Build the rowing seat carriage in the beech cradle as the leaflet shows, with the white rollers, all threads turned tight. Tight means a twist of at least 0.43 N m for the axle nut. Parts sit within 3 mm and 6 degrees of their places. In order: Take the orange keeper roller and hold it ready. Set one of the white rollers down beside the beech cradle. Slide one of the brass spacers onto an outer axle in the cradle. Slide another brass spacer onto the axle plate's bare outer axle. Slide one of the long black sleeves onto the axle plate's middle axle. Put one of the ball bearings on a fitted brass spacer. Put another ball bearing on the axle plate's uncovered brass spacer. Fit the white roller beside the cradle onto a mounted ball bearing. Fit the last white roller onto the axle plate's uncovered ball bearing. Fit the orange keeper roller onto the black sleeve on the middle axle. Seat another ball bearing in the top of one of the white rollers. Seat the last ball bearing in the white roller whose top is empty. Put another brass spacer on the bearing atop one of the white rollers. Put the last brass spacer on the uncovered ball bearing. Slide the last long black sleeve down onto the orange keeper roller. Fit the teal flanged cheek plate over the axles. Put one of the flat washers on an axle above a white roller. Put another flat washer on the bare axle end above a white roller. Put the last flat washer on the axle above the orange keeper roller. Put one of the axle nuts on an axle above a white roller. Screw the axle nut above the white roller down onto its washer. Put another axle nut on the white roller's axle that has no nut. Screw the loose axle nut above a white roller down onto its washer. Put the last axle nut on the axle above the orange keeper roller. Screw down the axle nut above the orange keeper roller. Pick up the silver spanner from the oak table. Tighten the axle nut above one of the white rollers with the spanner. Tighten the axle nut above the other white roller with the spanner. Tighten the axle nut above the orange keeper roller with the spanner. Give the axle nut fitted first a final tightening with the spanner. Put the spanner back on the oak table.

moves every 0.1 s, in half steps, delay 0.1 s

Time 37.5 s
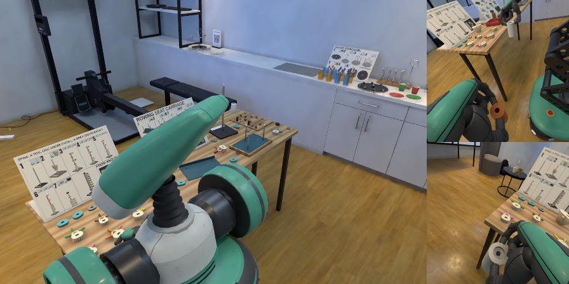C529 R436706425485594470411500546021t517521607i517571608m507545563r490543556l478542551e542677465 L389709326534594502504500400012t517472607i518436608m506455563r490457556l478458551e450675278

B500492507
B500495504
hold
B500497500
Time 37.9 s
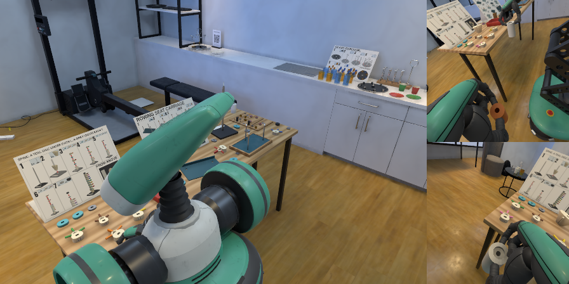C529 R437706426485594470410500544021t517521607i517571608m507545563r490543556l478542551e542677467 L391709327534594502506500400012t517472607i518436608m506455563r490457556l478458551e452675279

B500494501
B500489501
B499486502
Rt499509496 B499482502
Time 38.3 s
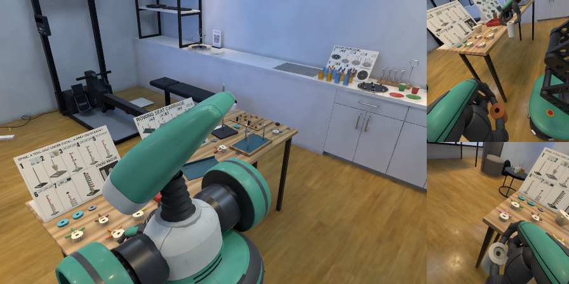C529 R439706428485594470410500544021t517521607i517571608m507545563r490543556l478542551e545677470 L393709329534594502506500400012t517472607i518436608m506455563r490457556l478458551e455675282

B499479503
B499475503
B499472504
B499468504
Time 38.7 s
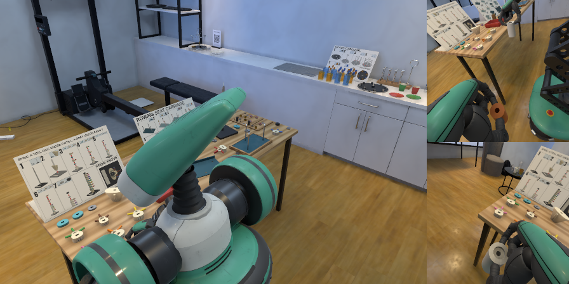C529 R444706434486594470410500543021t516521607i517571608m507545563r490543556l478542551e551677477 L400709334534594503507500400012t517472607i518436608m506455563r490457556l478458551e463675288

B499465505
B498462505
B498459506
B498455506
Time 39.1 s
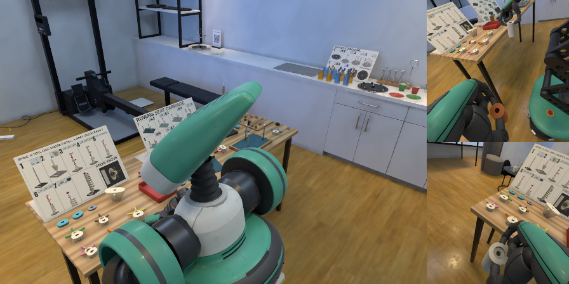C529 R454706444486594469409500542021t516521607i517571608m507545563r490543556l478542551e560677489 L411709344534594503508500400012t517472607i518436608m506455563r490457556l478458551e475675299

B498452506
B498450507
B498448507
B498445507
